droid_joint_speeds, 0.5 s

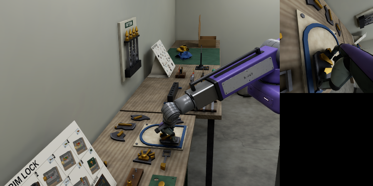R joints -11 69 88 -39 -85 83, 550 -21 27, -36 -11 -93, 33 -94 -2, 19, tips 17 21 107, 18 78 106, 7 33 70, -8 28 64, -17 31 56. Torso joints 686. Base. Camera 810 1298 716, -9 -94 -32, -99 10 -4

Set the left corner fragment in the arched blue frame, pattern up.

[-0.01, -0.03, 0.005, 0.00, 0.02, 0.03, 0.95, 0.000, 0.000, 0.000, 0.000, 0.000, 0.000, 0.000, 0.000, 0.000, 0.000, 0.000, 0.000, 0.000, 0.000, 0.000, 0.000, 0.000, 0.000, 0.000]
